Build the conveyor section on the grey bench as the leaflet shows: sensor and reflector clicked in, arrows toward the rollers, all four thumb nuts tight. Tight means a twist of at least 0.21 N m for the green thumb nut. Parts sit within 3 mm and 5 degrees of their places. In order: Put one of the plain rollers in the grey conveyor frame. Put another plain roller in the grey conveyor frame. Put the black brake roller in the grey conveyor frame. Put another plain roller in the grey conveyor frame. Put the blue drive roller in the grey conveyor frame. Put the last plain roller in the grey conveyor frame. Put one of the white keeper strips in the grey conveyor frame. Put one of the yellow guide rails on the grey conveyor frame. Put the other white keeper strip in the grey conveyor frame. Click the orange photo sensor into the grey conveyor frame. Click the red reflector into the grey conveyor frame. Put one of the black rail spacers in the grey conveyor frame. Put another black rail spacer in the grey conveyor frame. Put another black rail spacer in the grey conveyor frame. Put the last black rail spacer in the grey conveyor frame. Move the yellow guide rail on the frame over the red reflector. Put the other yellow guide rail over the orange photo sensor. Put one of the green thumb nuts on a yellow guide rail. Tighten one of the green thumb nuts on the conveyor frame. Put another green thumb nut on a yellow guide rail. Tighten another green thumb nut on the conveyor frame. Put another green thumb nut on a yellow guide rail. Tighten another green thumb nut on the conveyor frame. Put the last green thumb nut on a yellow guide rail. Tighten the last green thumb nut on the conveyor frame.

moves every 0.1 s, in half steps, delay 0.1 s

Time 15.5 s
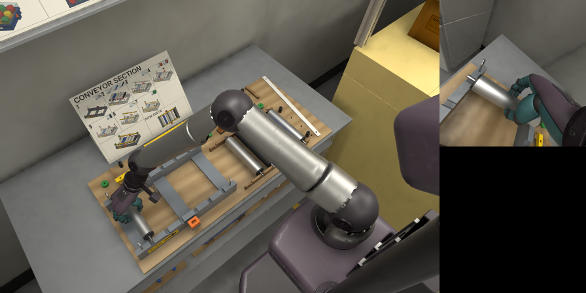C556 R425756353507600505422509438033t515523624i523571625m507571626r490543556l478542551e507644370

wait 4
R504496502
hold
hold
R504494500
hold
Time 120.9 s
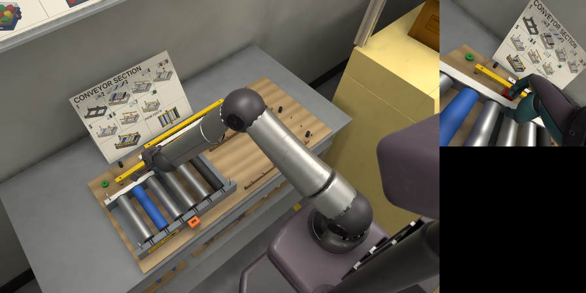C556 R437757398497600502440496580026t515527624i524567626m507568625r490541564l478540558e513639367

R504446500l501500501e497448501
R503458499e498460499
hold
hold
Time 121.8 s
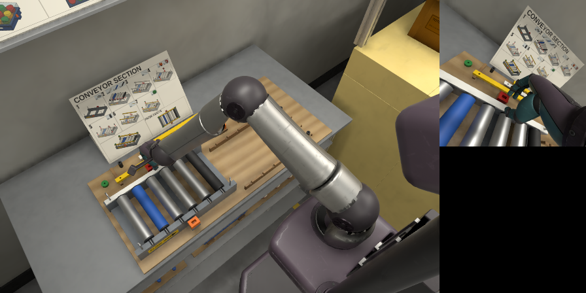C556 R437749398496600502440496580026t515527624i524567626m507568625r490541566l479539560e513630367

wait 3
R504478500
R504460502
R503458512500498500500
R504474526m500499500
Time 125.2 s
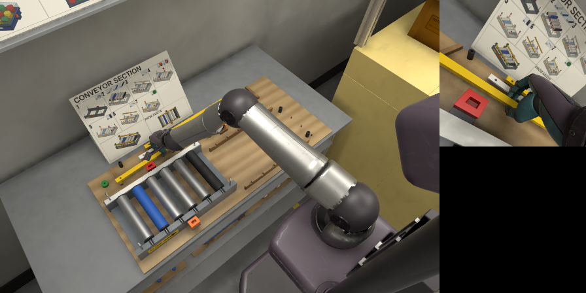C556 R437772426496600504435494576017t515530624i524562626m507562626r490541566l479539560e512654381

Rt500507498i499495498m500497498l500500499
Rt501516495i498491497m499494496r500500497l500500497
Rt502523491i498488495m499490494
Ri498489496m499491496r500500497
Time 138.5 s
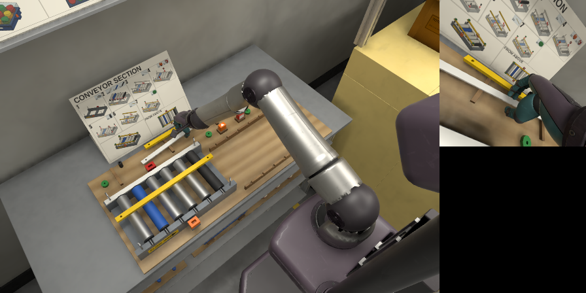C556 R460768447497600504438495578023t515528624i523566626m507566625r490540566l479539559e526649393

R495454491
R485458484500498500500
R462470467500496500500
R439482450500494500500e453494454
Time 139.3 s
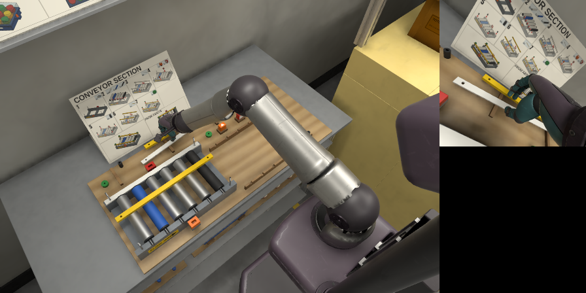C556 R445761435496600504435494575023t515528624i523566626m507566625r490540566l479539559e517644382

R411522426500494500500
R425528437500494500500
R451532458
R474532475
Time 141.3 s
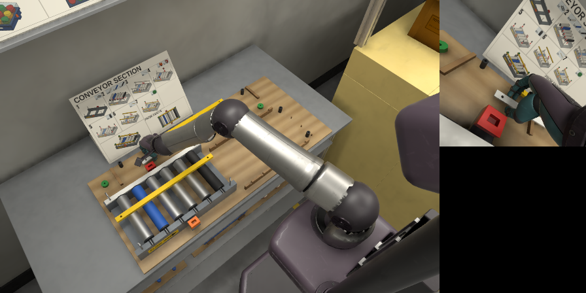C556 R428774422495600504431494572023t515528624i523566626m507566625r490540566l479539559e507659377

hold
Ri500494500m500495500
Rt500501500i500498500m500499500
Rt501507498i500496498m499497498r500500499l500500499
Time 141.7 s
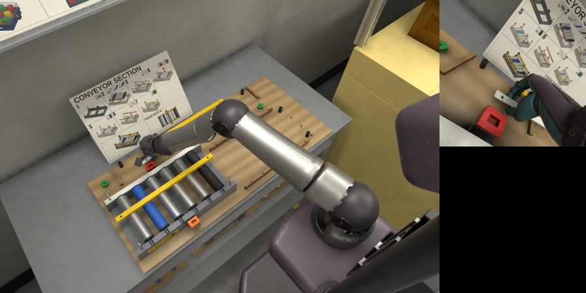C556 R428774422496600504431494572016t515531625i524561626m507562626r490540566l479539559e507659377

Rt501514495i499493497m499494497r500500497l500500497
Rt502518494i499492497m499492497
Rm500493497r500500497l501501497
Ri498491497r500500497l501501498
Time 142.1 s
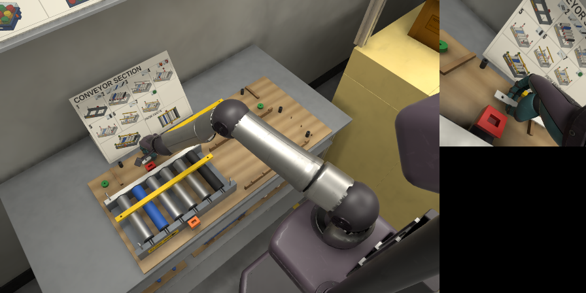C556 R428774422496600504431494572013t515533624i524561625m506561625r490540563l479539556e507659377

Rr500500497l501501498
Rr500500497l500500498
hold
Rr500501497l500500498
R506498496
R511498485e489490482
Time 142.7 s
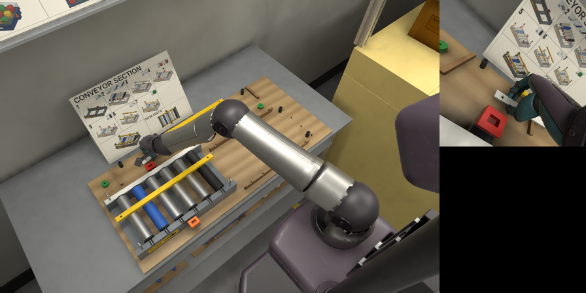C556 R428774422496600504431494572013t515533624i523560625m507561625r490540559l479540553e507659377

R519498473t501516495r500501498l500501499
R518498475
Rt501512496i499494498m499494498
R508496493t501504499i500498499m500498499r500500501
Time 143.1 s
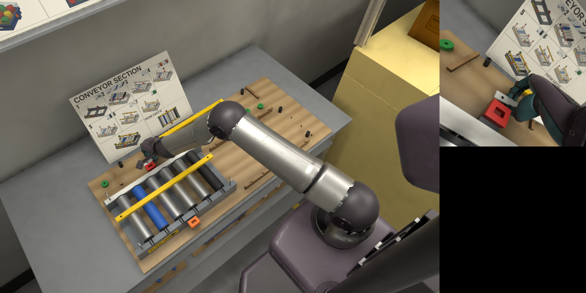C556 R430774419495600504431494572013t514532624i523560625m507561625r490542557l479541552e505656373

R506494496t501499500i500501500m500501500r500499501l500499501
R503490497t501497500i500503500m500503500
R505486498i500503500
R507476503
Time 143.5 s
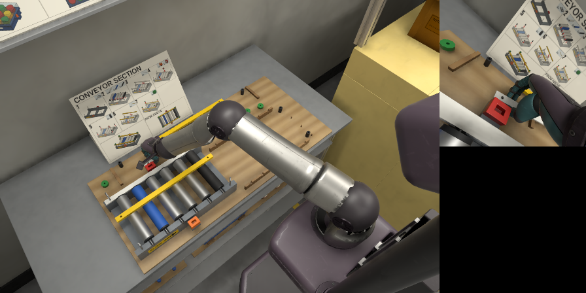C556 R430773418496600504431494572018t515530624i523562625m506563625r491541558l478540552e505655373

R517470512i500502500m500501500r500500502l501500502
R533466528m500501500r500500504l500500502
R553470546t500499500i500502500m500501500r500499504l500499505
R574474565i500501500m500501500r500498503l500499504
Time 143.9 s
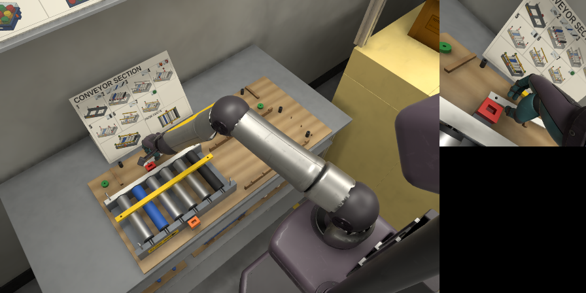C556 R433769421495600504431494572021t515529624i523565625m506565625r491540560l478540554e506652373

R588480578r500500502l501499504
R593484585r500500502
R597490586m500501500
R590496581r500500502
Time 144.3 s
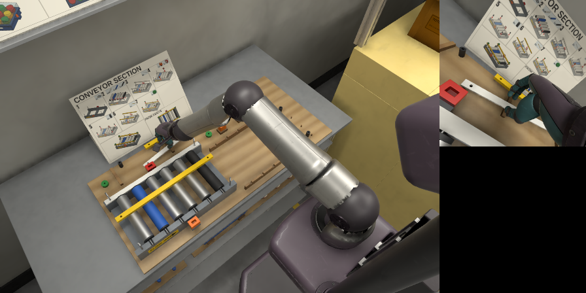C556 R445766433496600504431494572022t515528624i524566625m506565625r491539564l479539559e514647381

R584502571t500499500
R564512553
R543518535r499501501
R522514519
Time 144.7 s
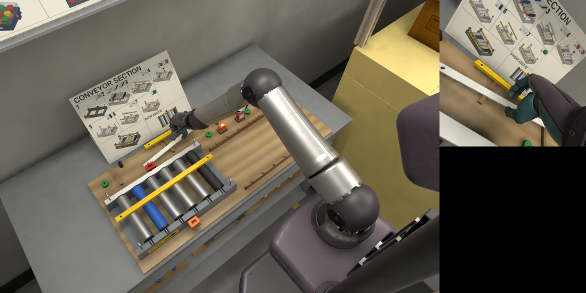C556 R458767444496600504431494572023t515528624i524566625m506566625r491540565l479539559e526647392

hold
hold
R503500499
hold
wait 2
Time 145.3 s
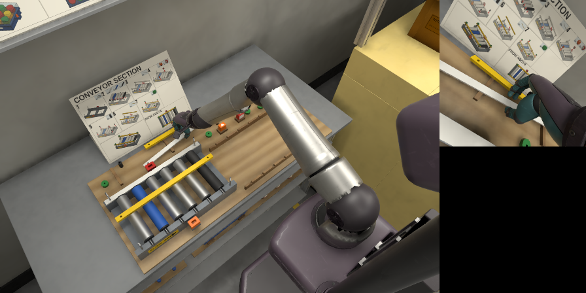C556 R459768446496600504431494572023t515528624i524566625m506566625r490540566l479539559e529649394

hold
R501500498
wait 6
R501508503500494500500
R501518507500490500500
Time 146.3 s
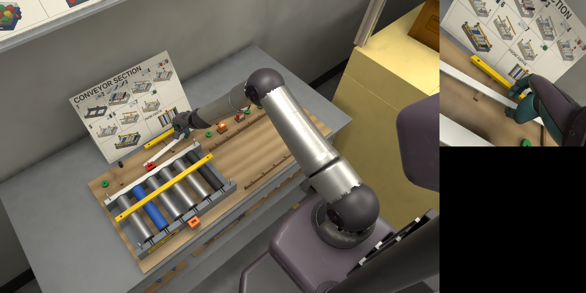C556 R459768446496600504431494572023t515528624i524566625m506566625r490540566l479539559e528650394

R501526507
R502528505
hold
R503510499
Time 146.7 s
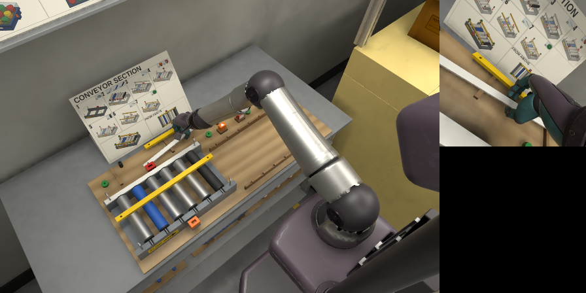C556 R459772447496600504428494569023t515528624i524566625m506566625r490540566l479539559e529653396

hold
R503500499t500504500i500496500m500495500
hold
Ri500496500m500495500
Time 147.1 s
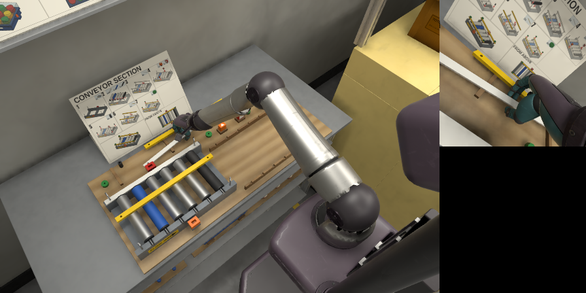C556 R459773447496600504428494569022t515528624i524565625m506565625r490540566l479539559e530655397

Rt500503500i500495500m500495500
Ri500499499m500498499
Rt501511497i499496498m500495497r500500498l500501499
Rt502520493i499492497m499492496r500500497l500500497
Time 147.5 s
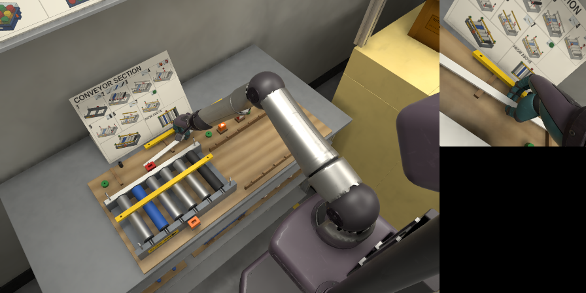C556 R459773447495600504428494569015t515530624i524561625m506561626r490540566l479539559e530655397

Rt502522492i498491497m499491496l501500497
Ri498490497m499490496r500500497l501501497
Ri498489497r500500497l501501498
Rl500500498
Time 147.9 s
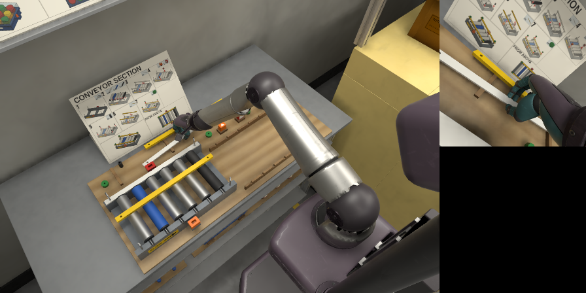C556 R459774447496600504428494569013t515533624i523561625m506561625r490540563l479539556e530655397

Rr500500497l500500498
hold
Rr500501497l500501498
hold
R503496499
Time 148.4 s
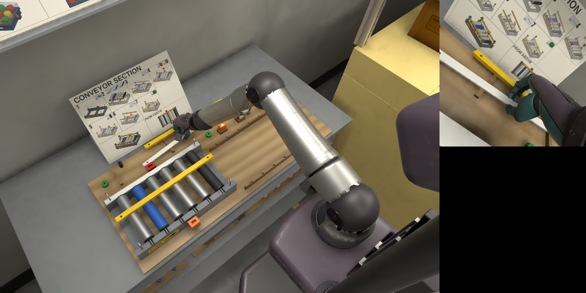C556 R459773447495600504428494569013t515533624i523561625m506560625r490540558l478540553e530655397

R503482499r500501499l500501499
R503462499
R501434498
R502414495r500501499
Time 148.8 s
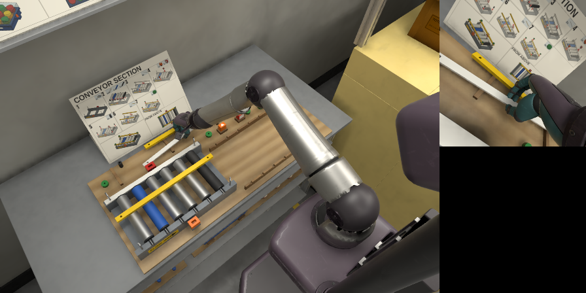C556 R459770447495600504428494569013t515533624i523561625m506560625r490541557l478541551e529653396

R504400486500502500500
R507396470
R512402440500506500500
R516414406500506500500e524404456
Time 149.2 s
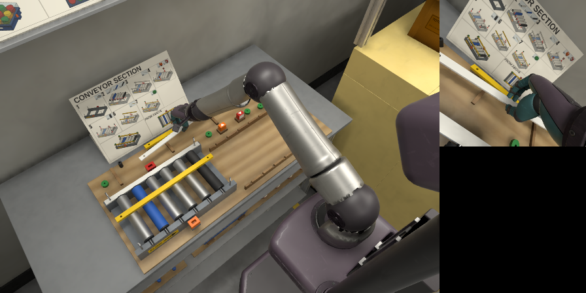C556 R459755444495600504428494570013t515533624i523561625m506560625r490542556l478541551e527640389

R520432379500506500500
R522448365500506500500
R524462357
R524472352498504499500
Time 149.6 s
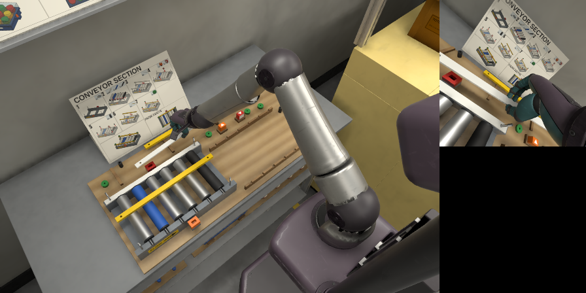C556 R461744426495600505431493572013t515533624i523561625m506560625r490542556l478541551e533625383

R523478350498504499500
R523484350
R523486350500504500500e492468459
R522488352500504500500t501520493r499501499e488474459
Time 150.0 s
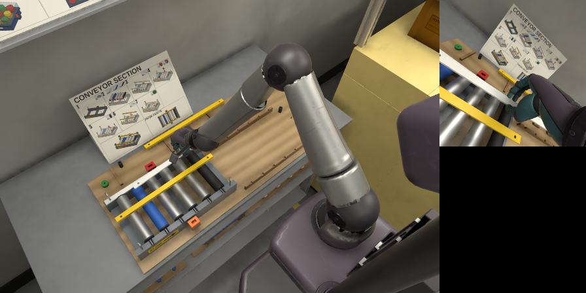C556 R464741403495600504433494574013t515533624i523561625m506560625r490542556l478541551e535617377

R524490352501504498500e481478456
R524492352501504498500
R524494352501504498500
R523498354498504499500
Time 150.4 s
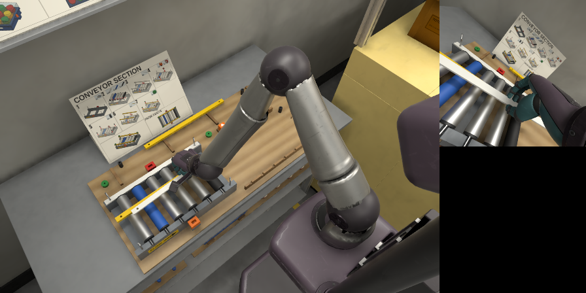C556 R467740379496600505435493575013t515533624i523560625m506560625r490543556l478542551e532613371

R521504369498506499500
R520508390
R515514423500504500500
R509518456
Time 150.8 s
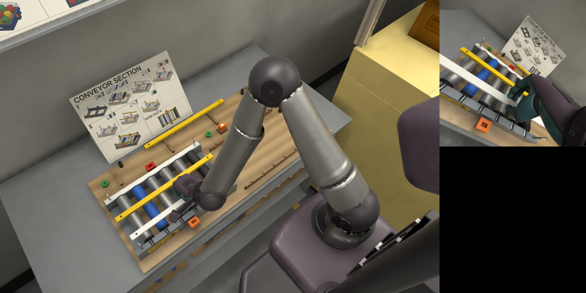C556 R470740359496600505437494577013t515533624i523560625m506560625r489543556l478542551e526613363

hold
R503508493
R503502497
hold
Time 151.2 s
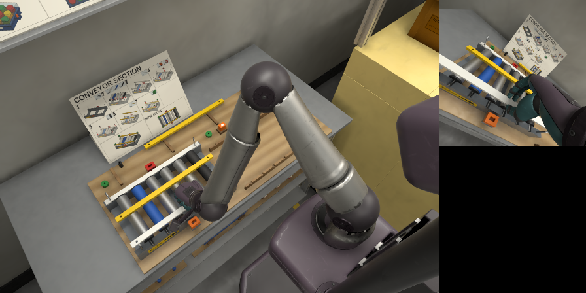C556 R471743355496600505437494578013t515533624i523560625m506560625r489543556l478542551e523615361

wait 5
R505506498498500499500
R506512496498498499500
R505516498
R504516500
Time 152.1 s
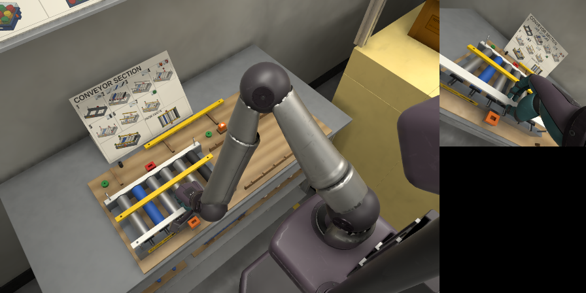C556 R471744354496600504437494578013t515533624i523560625m506560625r489543556l478542551e522616362

R501512503
R500508504
R498506505
R497504507
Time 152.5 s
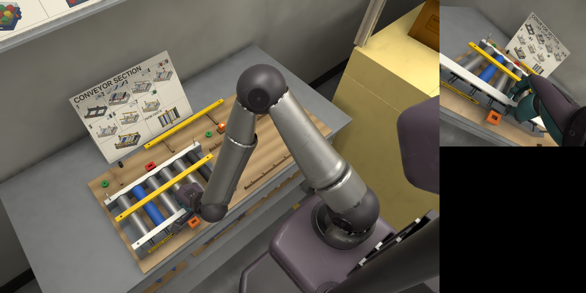C556 R471746355497600504437495577013t514533624i523560625m506560625r489543556l478542551e520618363

R500504504499500502500
R502502501
R505504498
R506506496497500503500
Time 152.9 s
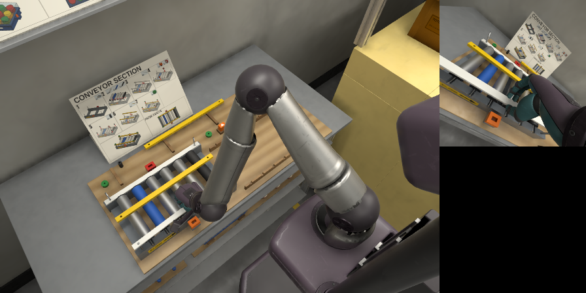C556 R470747355496600504437495577013t514533624i523560625m506560625r489543556l478542551e520619363

R506506496
hold
hold
R504500500499500502500
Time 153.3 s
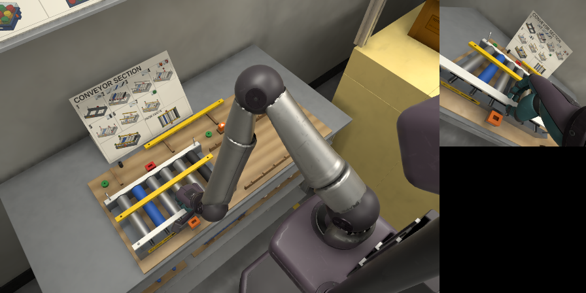C556 R471748355495600502437495577013t514533624i523560625m506560625r489543556l478542551e520620364

hold
R502500501
hold
R502498501
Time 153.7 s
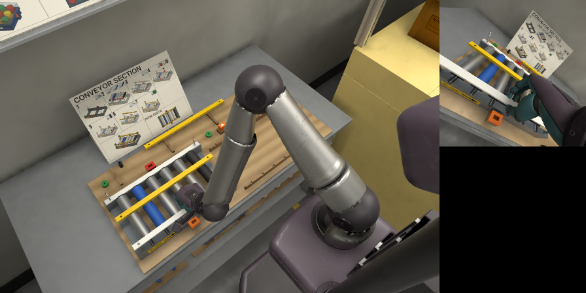C556 R471748355495600502437495577013t514533624i523560625m506560625r489543556l478542551e520620364

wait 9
R504502500e502508505
R504516500e502522505
R504534500e502538505
R502548501e499552502
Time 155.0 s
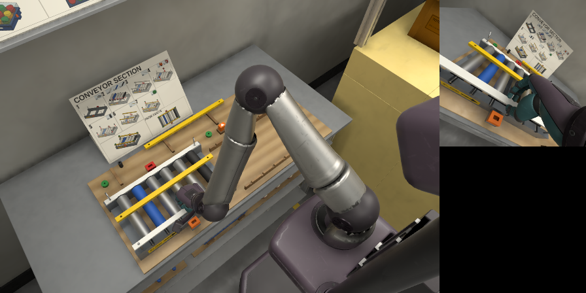C556 R471749355494600502437495577013t514533624i523560625m506560625r489543556l478542551e520621365

R502552501e500556500
R502546501e501548498
Re501532498
hold
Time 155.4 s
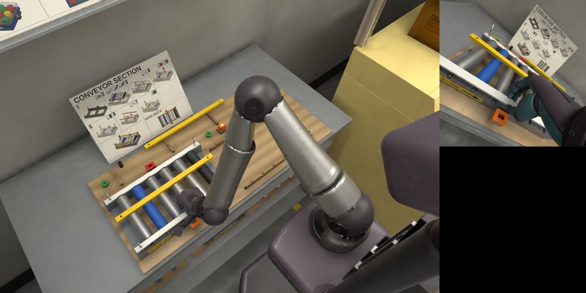C556 R471757355495600502437495577013t514533624i523560625m506560625r489543556l478542551e520629365

hold
hold
R503500499t501516494i499491496m500493497
R503500499t500506498i500497499m500497499
Rt500499500i500501500m500501500
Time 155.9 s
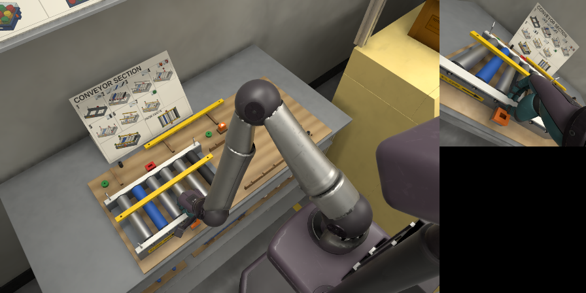C556 R471759355494600502437495577013t514533624i523560625m506560625r489543556l478542551e520631365

Rt500497500i500503500m500503500
Rt500496500i500505500m500505500
Rt500495500i500506500m500506500r500499502l500499503
Rt501497500i500504500m500504500r500498506
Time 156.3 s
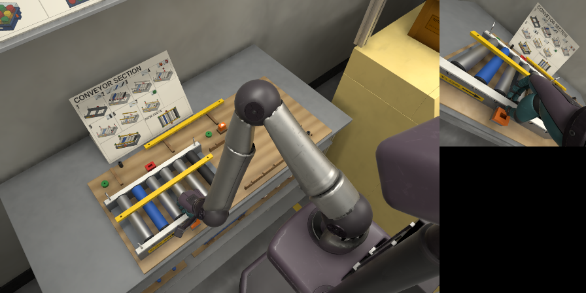C556 R471759355494600502437495577019t514529624i523563625m506563625r489543556l478542551e520631365

Rr500499504l501498506
Rr500499503
R503488499r501498504l500500503e500490500
R503472499l500500502e500474500
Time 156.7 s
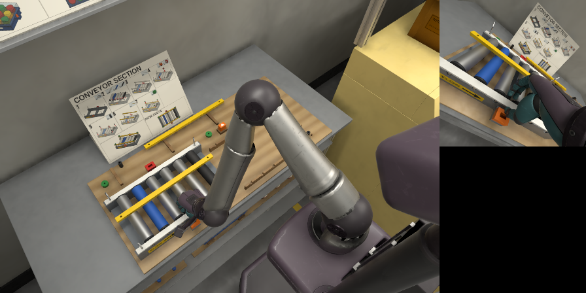C556 R471759355494600502437495577026t515526624i523567625m506567625r490541561l478539557e520631365

R503454499r500499503e500456500
R504444500r500501502l501499502e500448500
R504446500e497448501
R504460500r500501501e497462501
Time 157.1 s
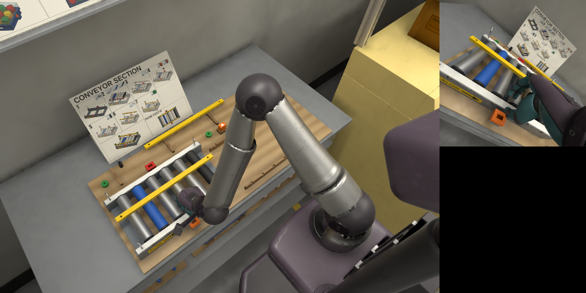C556 R471753355494600502437495577026t515526624i523567625m506567625r490539565l478539559e520625365

hold
R502490501
hold
hold
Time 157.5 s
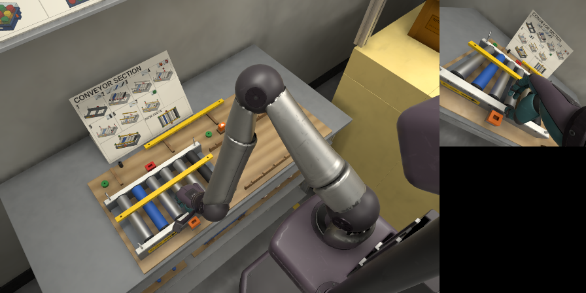C556 R471749355495600502437495577026t515526624i523567625m506567625r490540566l479539560e520620365

hold
R503498499
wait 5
R504480500
R505462502
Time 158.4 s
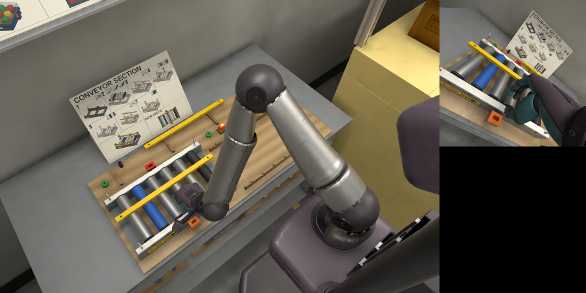C556 R471748355495600502437495577026t515526624i523567625m506567625r490540566l479539560e520620365

R507458514
R513466530
R520482562
R528494592501502498500
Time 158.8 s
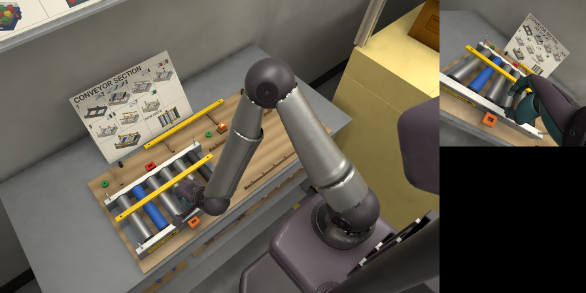C556 R472743358494600502437495577026t515526624i523567625m506567625r490540566l479539560e525615364

R536504618
R540512633i500501500m500501500
R543516641502500501500e556512565
R547520642502500501500e559518569
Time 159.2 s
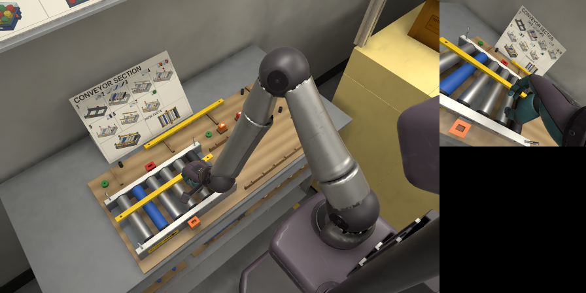C556 R477744376495600502437495578026t515526624i523568625m506568625r490540566l479539560e532613370

R547522642e559522569
R546522644e559526564
R546524644e558530562
R546524644503502499500t500499500e557532559
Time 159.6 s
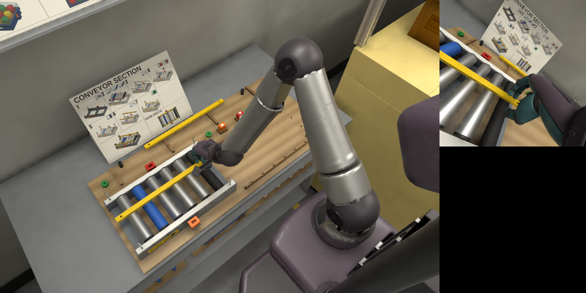C556 R483747399495600503437495578027t515526624i523568625m506568625r490540566l479539560e541617381

R546524644
R544524643
R545526642
R545528642
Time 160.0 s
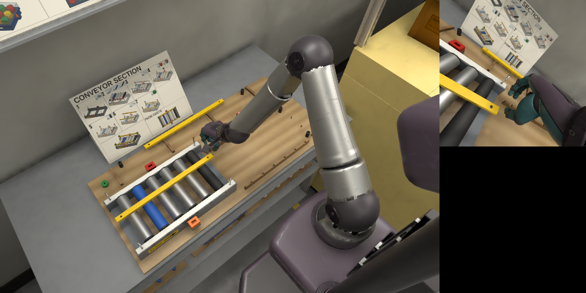C556 R490751423496600504438495578028t515526624i523568625m506568625r490540566l479539560e549622390

R545530642
R544532639
R540534624503502499500
R534534604
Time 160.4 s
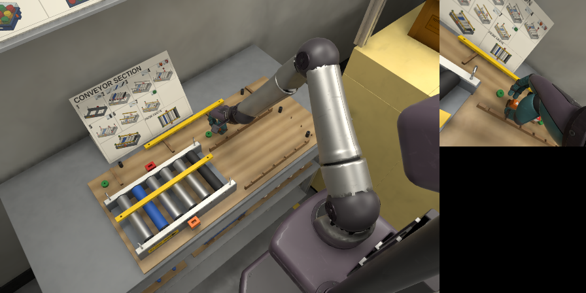C556 R496757445496600504438495578028t515526624i523568625m506568625r490540566l479539560e557630398

R523534570
R515532540
R508522517
R504512506
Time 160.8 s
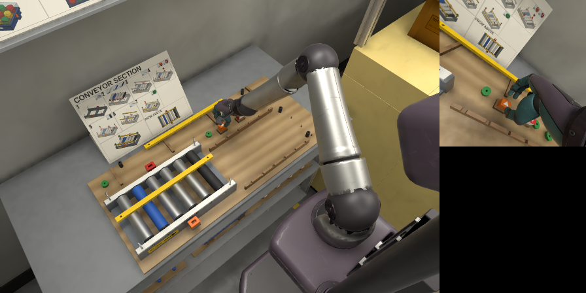C556 R500762456497600504438494578028t515526624i523568625m506568625r490540566l479539560e560638403

hold
hold
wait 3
R499498497
R497498497
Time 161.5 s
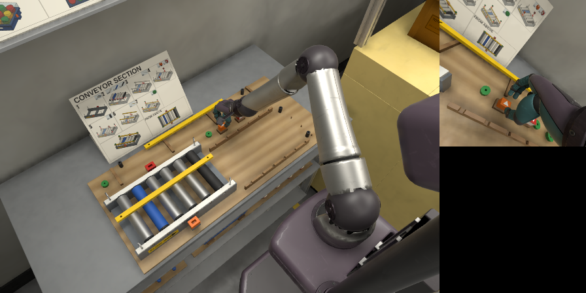C556 R500763457496600505438494578028t515526624i523568625m506568625r490540566l479539560e560640404

hold
hold
hold
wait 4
R503514499
